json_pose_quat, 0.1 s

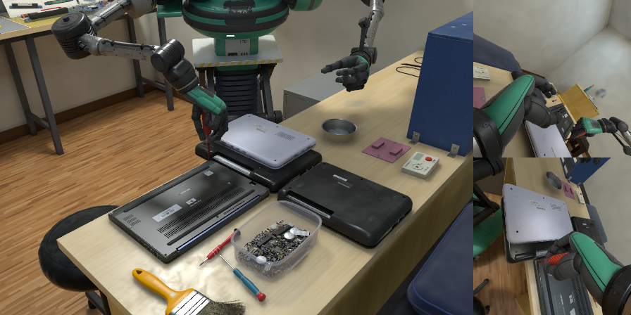R 435 -118 89, 7 -13 -99, 3 99 -13, 9, tips 15 33 124, 24 58 125, 6 56 125, -10 43 56, -22 42 51. L 362 212 207, 37 -93 -2, -93 -36 -3, 42, tips 15 -18 124, 23 -75 126, 6 -75 125, -10 -40 66, -21 -39 60. Base. Camera 1373 -137 584, -85 8 -51, 11 99 -2
{"right": {"position": [0.435, -0.118, 0.089], "rotation": [0.038, 0.011, 0.997, -0.065], "gripper": 0.009, "thumb": [0.015, 0.033, 0.124], "index": [0.024, 0.058, 0.125], "middle": [0.006, 0.056, 0.125], "ring": [-0.010, 0.043, 0.056], "little": [-0.022, 0.042, 0.051]}, "left": {"position": [0.362, 0.212, 0.207], "rotation": [0.385, 0.583, -0.412, 0.585], "gripper": 0.042, "thumb": [0.015, -0.018, 0.124], "index": [0.023, -0.075, 0.126], "middle": [0.006, -0.075, 0.125], "ring": [-0.010, -0.040, 0.066], "little": [-0.021, -0.039, 0.060]}, "base": [0.000, 0.000, 0.000]}

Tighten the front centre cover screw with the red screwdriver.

{"right": {"position": [0.433, -0.119, 0.083], "rotation": [0.029, 0.067, 0.995, -0.068], "gripper": 0.001, "thumb": [0.018, 0.053, 0.116], "index": [0.021, 0.048, 0.122], "middle": [0.006, 0.050, 0.122], "ring": [-0.010, 0.044, 0.056], "little": [-0.021, 0.042, 0.050]}, "left": {"position": [0.363, 0.211, 0.207], "rotation": [0.385, 0.584, -0.412, 0.584], "thumb": [0.015, -0.018, 0.125], "ring": [-0.010, -0.041, 0.066]}}
